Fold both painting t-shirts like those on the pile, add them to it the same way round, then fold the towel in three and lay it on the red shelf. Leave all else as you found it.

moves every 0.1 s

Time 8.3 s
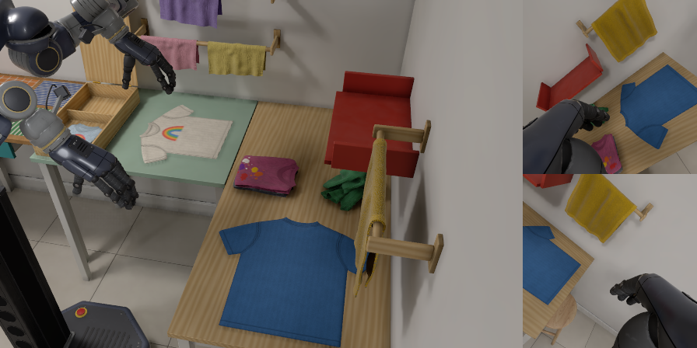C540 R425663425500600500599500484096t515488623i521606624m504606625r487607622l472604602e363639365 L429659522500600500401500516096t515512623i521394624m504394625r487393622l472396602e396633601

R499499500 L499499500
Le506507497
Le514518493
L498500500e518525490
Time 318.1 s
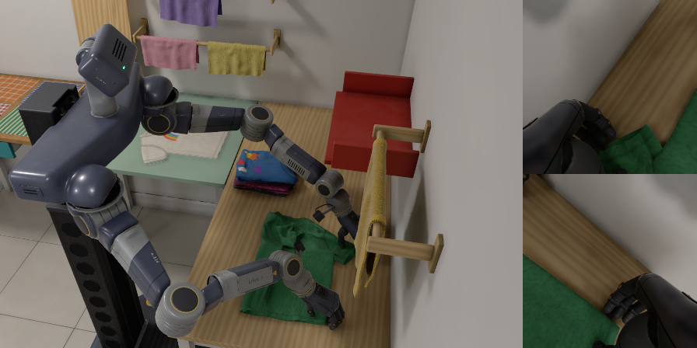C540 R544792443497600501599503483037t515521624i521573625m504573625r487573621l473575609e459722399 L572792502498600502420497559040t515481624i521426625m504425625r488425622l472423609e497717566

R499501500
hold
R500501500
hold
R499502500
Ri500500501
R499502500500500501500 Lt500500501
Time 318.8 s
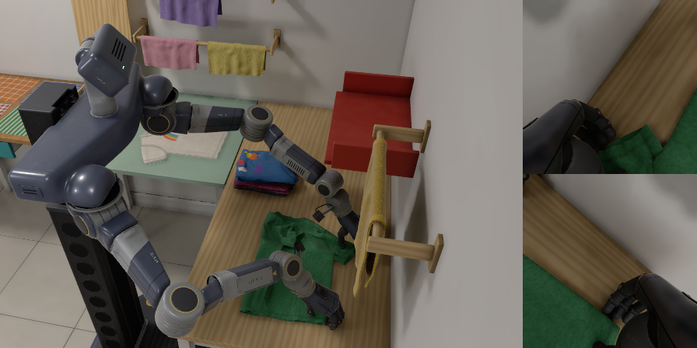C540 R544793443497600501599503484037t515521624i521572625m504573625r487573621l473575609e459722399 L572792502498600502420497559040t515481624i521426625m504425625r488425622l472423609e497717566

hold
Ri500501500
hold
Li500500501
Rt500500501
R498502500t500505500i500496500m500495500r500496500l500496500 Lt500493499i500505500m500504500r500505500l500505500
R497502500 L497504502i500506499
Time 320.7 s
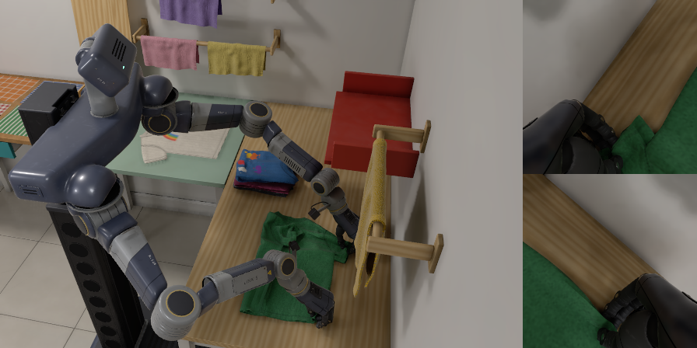C540 R540792443497600501599503484002t515538624i521556626m504553626r487557621l472553610e457723397 L569792504498600502420497559008t515464624i521441625m504442625r488446622l473446610e496716571

R495503501t500504500i500492499m500494500r500495500 L495504503t500497501i500505500m500505500r500505500l500505500
Rt500505500i500492498m500494499r500495500 Lt500497500i500505500m500505500r500505500
Rt500502500i500495499m500498499r500494500 Lt500496500i500506499m500506499r500504500
Rt501516494i499490496m501494497r500495500 Lt500495500i500507499m500506499
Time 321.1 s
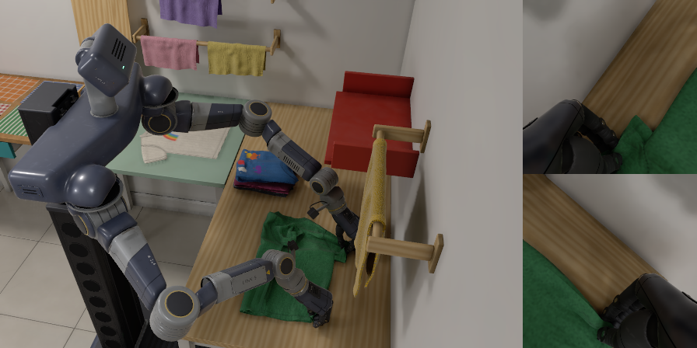C540 R540792443497600501599503483000t515538626i522553626m504550627r487551622l472549610e456723397 L568792504498600502420497559001t515461625i521445626m504446626r487451622l473451610e496716572

Rt503528488i498483493m501490495r500496500 L498504501t500494500i500508499m500506499
Rt505537481i497478490m501487493 Lt500497499i499504499m500502499
Ri496480490 L498504501t501484494i498511496m500506497
Ri494481491 Lt503470487i498517493m501510495
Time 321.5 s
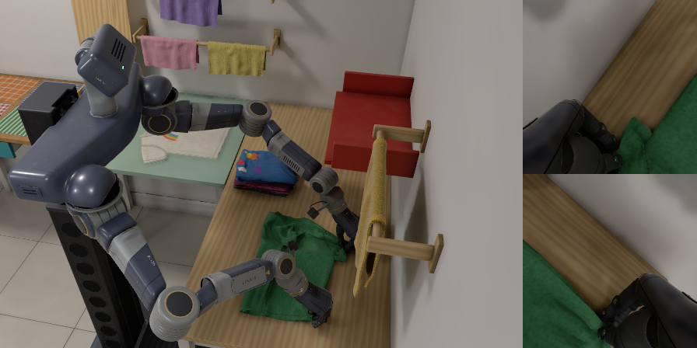C540 R539792443497600501599503483000t515541625i523551626m506550626r487547622l472549610e456723397 L568792504498600502420497559000t515462625i521448626m504448626r487453622l473451610e496716572

Ri496480491 Lt505461481i498521490m501512494
Ri497479490
Li496518491m502512494
R499503501
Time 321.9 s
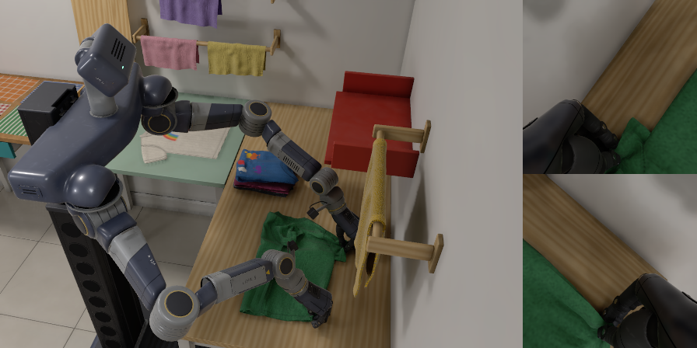C540 R539792443497600500599503483000t516540625i522552626m507550626r487547622l472549610e456723397 L568792504498600502420497559000t513458625i522449626m503448626r488453622l473451610e496716572

Lt506464482
Li497521490
L498504500500500501500
hold
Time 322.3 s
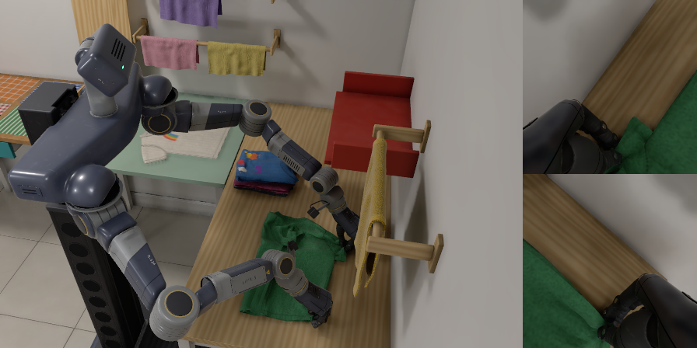C540 R539792443497600500599503483000t516541625i522552626m507550626r487547622l472549610e456723397 L568792505498600502419497559000t516459625i523448626m508447627r487453622l473451610e496716572

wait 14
L497503499
R498501501500499499500 L494499500499499500500
R497498501500499498500 L492493500499498498500
R496496501500499497500 L491487502499498497500
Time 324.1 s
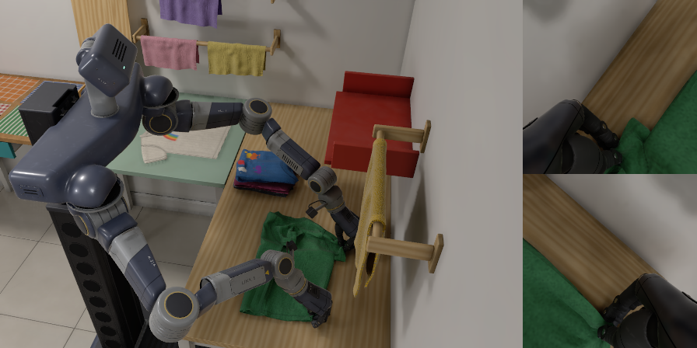C540 R539792443498600500599502484000t516541625i522552626m507550627r487547622l472549610e455723396 L567791505499600502419498558000t516458625i523448626m509447627r488453622l473451610e496714574

R494494501500499496500 L489485502498498497500
R494493501499499496500 L488484502498498497500
R494493501499499496500 L486484503498497497500
R493493501500499496500 L484484503498497497500e496485514
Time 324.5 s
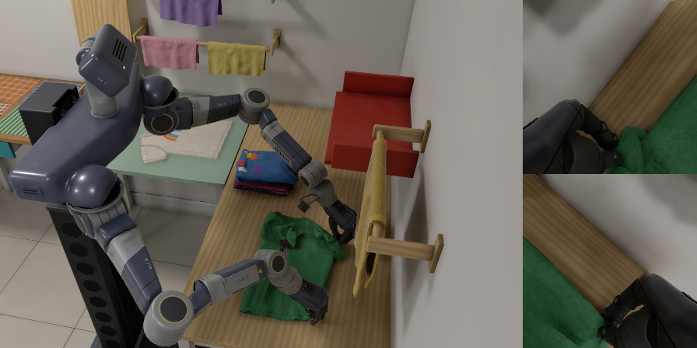C540 R537790444504600499599496486000t516541625i521552626m507550627r487547622l472549610e452724394 L562784506504600499417504555000t516458625i523448626m509447627r488453622l473451610e494709581

R492493501500499496500 L482484503498497497500
R491494501500499496500 L479484504498497497500
R491494501499499496500 L476485505498496496500
R490494501499499495500 L474487505498496496500
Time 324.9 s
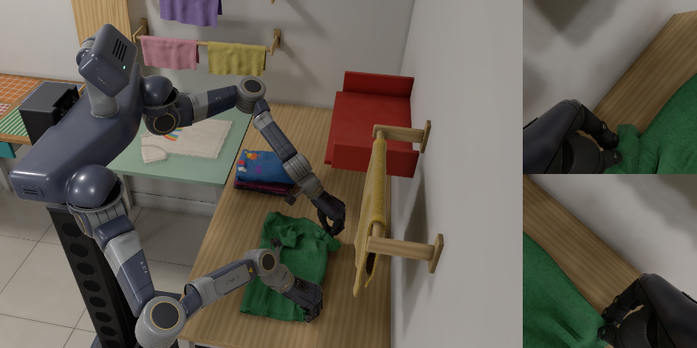C540 R534787444510600499599490487000t516540625i521552626m507550626r487547622l472549610e448725391 L554777508509599496414510550000t516458625i523448626m509447627r488453622l473451610e491704589

R489495502500498495500e490502494 L472489505498496496500e489502517
R488496501500498495500e490501494 L471493505498496496500
R488497501499498495500e489505495 L471497505498496496500
R488499502499499495500e488509497 L471499505498496496500
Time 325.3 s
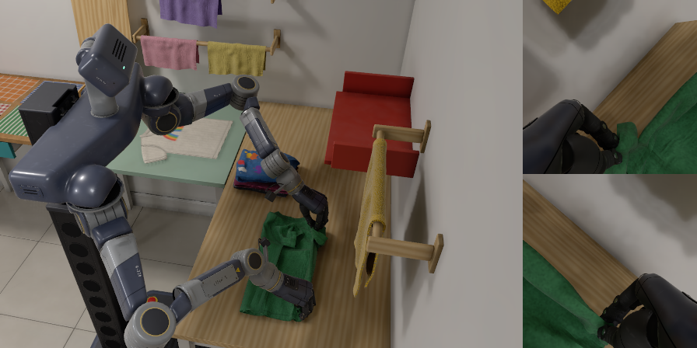C540 R530785445518598499598482490000t516540625i521552626m507550626r487547622l472549610e443726389 L542774510516598493412517545000t516458625i523448626m509447627r488453622l473451610e485708598

R488500502500499495500e487509497 L472500505498496496500
R490501501500498495500 L474504505497496496500
R490503501499498495500 L476508505498497496500
R491503501499499495500 L479510504498497496500
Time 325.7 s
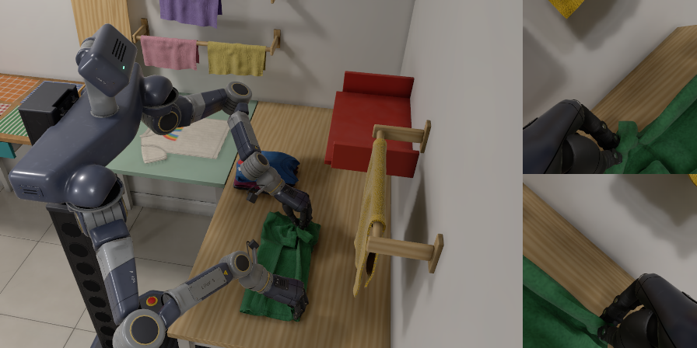C540 R526786445525597498596474492000t516540625i521552626m507550626r487547622l472549610e437730387 L531776512523597491411525539000t516458625i523448626m509447627r488453622l473451610e478718603

R493503501500499496500 L482511503498497496500
R494503501500499496500 L485512502498497496500
R494504501500499496500 L488512502499497497500e490518500
R495505500499499497500 L489512502499497497500e491515500
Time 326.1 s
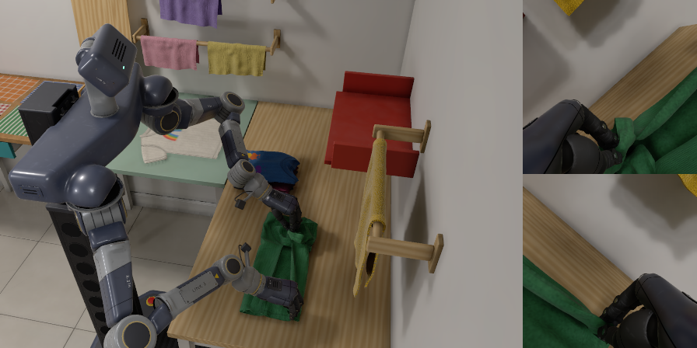C540 R523787446532595498595468494000t516540625i521552626m507550626r487547622l472549610e432735387 L525781513529595489411531534000t516458625i523448626m509447627r488453622l473451610e472728605

R496504500499499497500 L490511502499497497500e489516500
L494507501
hold
hold
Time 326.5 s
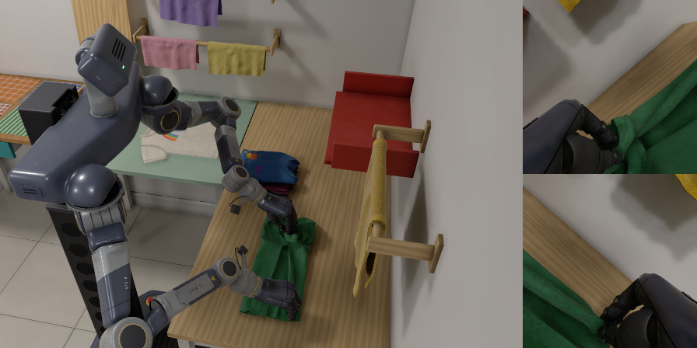C540 R522788446534594498594466495000t516540625i521552626m507550626r487547622l472549610e430736388 L522784513532594489411534531000t516458625i523448626m509447627r488453622l473451610e469732605

hold
R499500500
hold
Rt504535482 Li496520491
R499499500500500501500t502523489i499489495m497495496r499507501l499506501 L499499500500500501500t502477489i497511495m496506495r499494501l499495501
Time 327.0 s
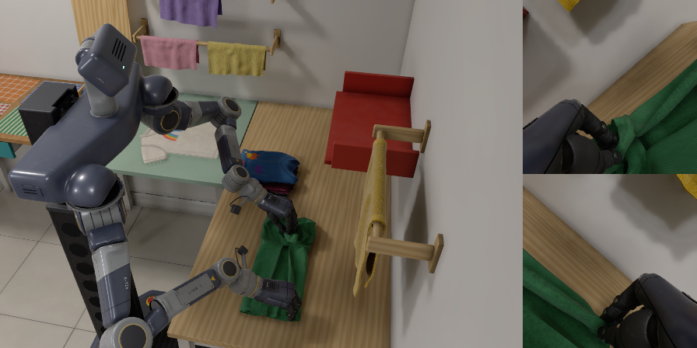C540 R522789446534594498594466495000t516540625i521552626m507550626r487547622l472549610e430736388 L522784513532594489411533531000t516458625i523448626m509447627r487452622l473451610e469732605

R499499500501500503500t500498498i500507500m498511500r499516501l498515501 L499499499500500503500t500502497i499492499m496492498r499484501l498486501
R499499500501500504500t499480500i499520499m498525501r499524500l500522500 L499499499501500503500t500521500i499482500m498480500r500476500l500474500
R499500500500500504500t500477500i499519499m500522500r501517500l501518499 L498499500501500503500t501525500i499478499m499483499r500482500
R498499501500500503500i499517499m499514499r502509499l501509499 L498498500501500503500m499486500r501492499l501488499
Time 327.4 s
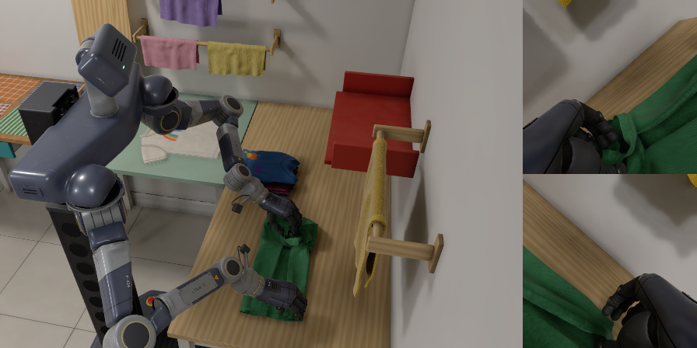C540 R522789446528596498596472495034t515522624i521571625m504573626r487570622l472571610e432734387 L522784513527596490409529531033t515477625i521429625m505430625r487429622l472426610e470731604

R497499501500500503500t500493500i500507500r501506500l501507499 L498498500501501503500t500508499i500493499r501494499l501495499
R497499500500500504500i500502500m500501499 L498498500501501503500t500501500i500499500
R498500500500500505500 L497498499501500503500
R498500501500500505500 L497499499501500504500
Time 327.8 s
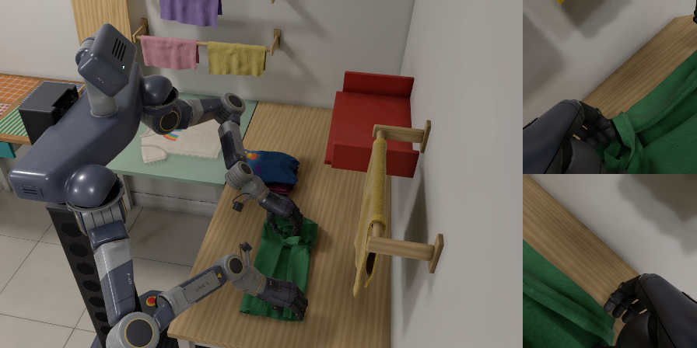C540 R521789446522598499597478495041t515519625i521575625m504575625r488574622l472577609e435731387 L521783513522597492408524532041t515481624i521426625m504425626r488425621l473423609e473728604

R497500501501500505500e508491499 L498499500501500504500
R496500500501500505500 L497498501502501504500
R495500501500500505500 L496498501502501504500
R495500501500500505500 L496498501501501504500
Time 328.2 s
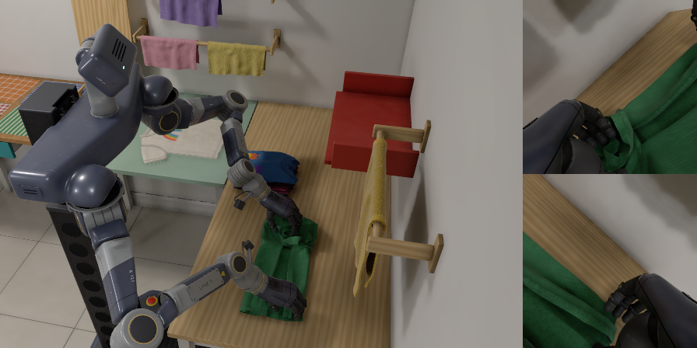C540 R519789446514599500599486494041t515519625i521575625m504575625r487574622l472577609e437728386 L520783513516599494407517534041t516481624i521426625m504425626r488425621l473423609e475725603

R494500501500500505500 L495498501501501505500
R494500501500500506500 L495498501502502505500
R494500501500500506500 L495498500502502505500e508486498
R493500501500499505500 L494496500502502505500
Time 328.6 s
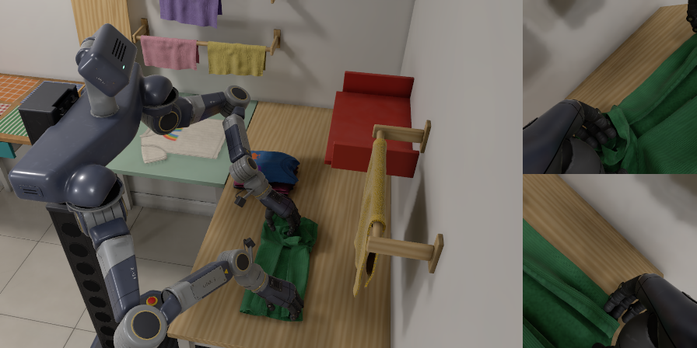C540 R517789446506600500600494494041t515519625i521575625m504575625r487574622l472577609e440725386 L517782514508600496407509537041t516481624i521426625m504425626r488425621l473423609e477720603

R492499501500498503500e503491498 L493494500502503504500
R491497501500497502500e500492497 L492493500502503504500
R491496501500497502500e499493497 L493492500501504504500
R490495501500496502500 L495491498501505503500
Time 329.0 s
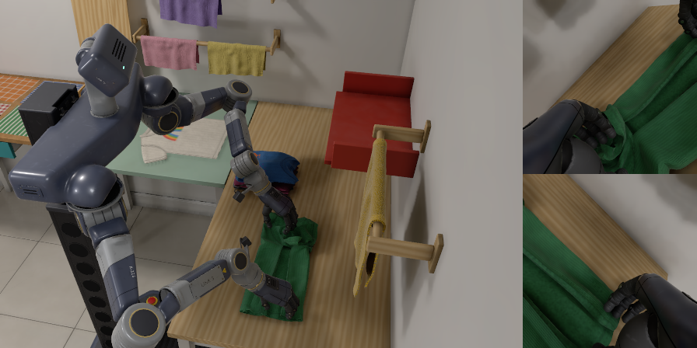C540 R513788447502600500600498499041t515519625i521575625m504575625r487574622l472577609e440721385 L514779514502600499409502542041t515481624i521426625m504425626r488425621l473423609e479715603

R489495501500494502500 L497490497501506503500
R489492500500491501500 L499489494501508502500
R488488499501489499500 L501488492501510501500
R487485499501488499500 L502487489501511501500
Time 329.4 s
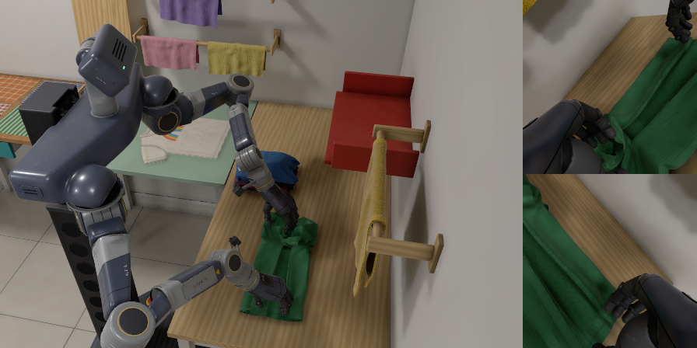C540 R508784447502600501599498513041t515519625i521575625m504575625r487574622l472577609e436716382 L515774511499600500416499554041t515481624i521426625m504425626r488425621l473423609e481709602

R487484498500488499500 L503487486501511501500
R487485498500487499500 L503489484500511501500
R488488499501487499500e490474494 L504491483500512501500e511487489
R489492500501487499500e494474496 L504494483500512500500e510489487
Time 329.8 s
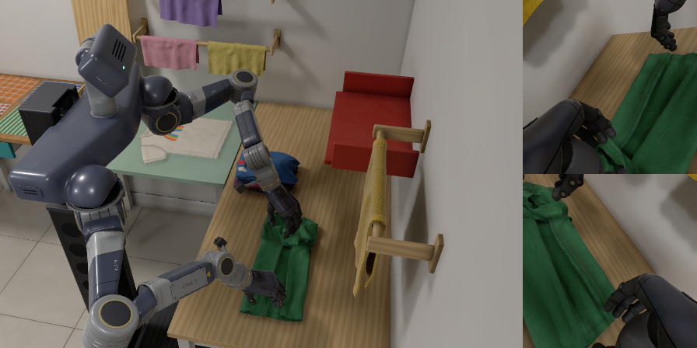C540 R503778446503600502594497533041t515519625i521575625m504575625r487574622l472577609e430706378 L516770503497600502427497568041t515481624i521426625m504425626r488425621l473423609e485703598

R490495500500486499500e498474498 L504497482500511500500
R491498501500486500500e501472500 L504500480500511501500
R492499501500487500500e504473502 L504501480500510500500
R495499500500492500500e503483502 L502500487500506500500
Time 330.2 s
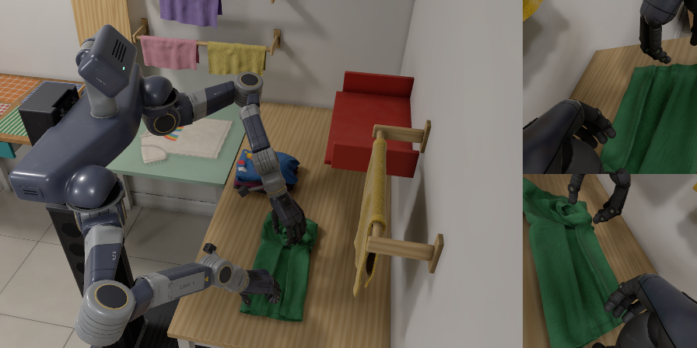C540 R500778446503600502586496551041t515519625i521575625m504575625r487574622l472577609e430694378 L518770495497600503438496579041t515481624i521426625m504425626r488425621l473423609e490701591

Re502493501
R499499501
hold
hold
hold
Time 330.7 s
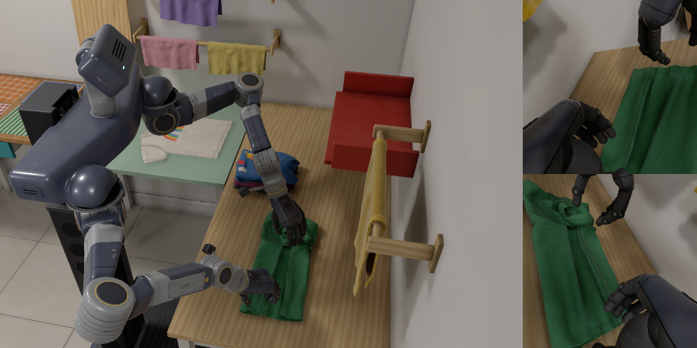C540 R499777446503600502586496551041t515519625i521575625m504575625r487574622l472577609e430692378 L518770494497600503439496579041t515481624i521426625m504425626r488425621l473423609e490701590

R499500501
R499500502 L499500501
hold
hold
hold
